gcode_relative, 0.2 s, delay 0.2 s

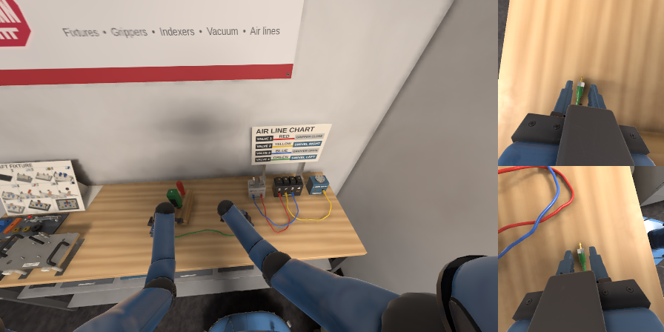R 507 -51 920, -4 -49 -87, -100 8 1, 32. L 535 436 921, 3 51 -86, 100 -5 0, 32. Base. Camera 113 -7 1747, 72 -6 -69, -8 -100 0

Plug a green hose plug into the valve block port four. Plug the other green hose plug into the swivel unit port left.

T1 G91 G1 X-0.1 Y-0.1 Z-6.8
T2 G91 G1 X0.1 Y-0.3 Z-7.2
